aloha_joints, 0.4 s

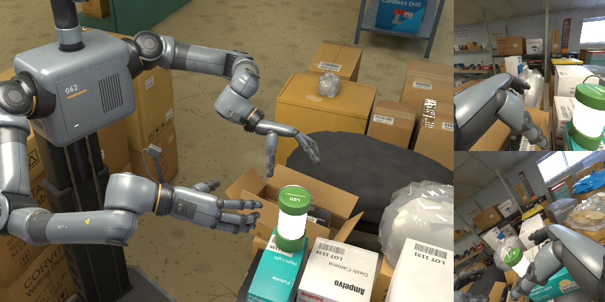R joints 45 36 -15 79 -98 48 -139, 695 -50 1383, 7 92 -38, 100 -6 4, 96, tips 17 -13 122, 29 106 123, 6 107 125, -18 107 121. L joints 48 61 -32 110 -157 78 -77, 675 191 1316, 62 -24 -75, -63 -72 -29, 96, tips 17 13 122, 29 -106 123, 6 -107 125, -18 -107 121. Torso joints 879. Camera 1165 -585 2030, -54 59 -60, 73 68 1
[0.843, 1.059, -0.557, 1.918, -2.737, 1.358, -1.351, 1.00, 0.017, 0.013, 0.122, 0.029, -0.106, 0.123, 0.006, -0.107, 0.125, -0.018, -0.107, 0.121, 0.778, 0.632, -0.256, 1.378, -1.715, 0.839, -2.433, 1.00, 0.017, -0.013, 0.122, 0.029, 0.106, 0.123, 0.006, 0.107, 0.125, -0.018, 0.107, 0.121, 0.879]

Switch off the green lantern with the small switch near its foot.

[0.872, 0.989, -0.609, 1.817, -2.780, 1.294, -1.383, 1.00, 0.017, 0.013, 0.122, 0.029, -0.106, 0.123, 0.006, -0.107, 0.125, -0.018, -0.107, 0.121, 0.820, 0.388, -0.261, 1.070, -1.666, 0.708, -2.683, 1.00, 0.017, -0.013, 0.122, 0.029, 0.106, 0.124, 0.006, 0.107, 0.125, -0.018, 0.107, 0.121, 0.878]
